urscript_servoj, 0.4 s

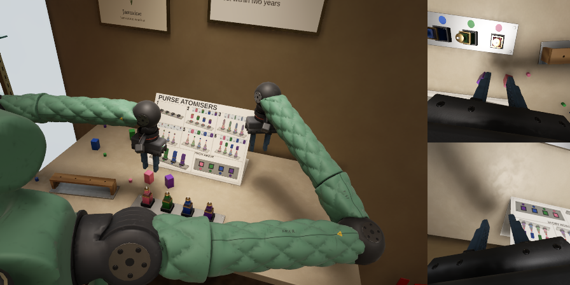R joints -24 82 46 115 92 -112 20, 529 -664 1032, 0 0 -100, 0 100 0, 40. L joints 94 2 -85 107 -85 93 -105, 518 -273 976, 0 -1 -100, 51 86 -1, 32. Torso joints 565. Base. Camera -342 -317 1638, 82 -17 -54, -16 -99 6
servoj([-0.4257, 1.4297, 0.7986, 1.9987, 1.5974, -1.9513, 0.3498]) # right
rq_move(162) # right
servoj([1.6454, 0.0357, -1.4900, 1.8762, -1.4824, 1.6178, -1.8293]) # left
rq_move(181) # left
set_torso([0.565])
set_base([0.000, 0.000, 0.0000])

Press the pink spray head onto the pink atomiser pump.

servoj([-0.4258, 1.4287, 0.7989, 1.9974, 1.5964, -1.9521, 0.3479]) # right
servoj([1.6143, 0.1728, -1.5213, 1.9032, -1.5245, 1.6028, -1.8475]) # left
set_base([0.000, 0.000, 0.0003])
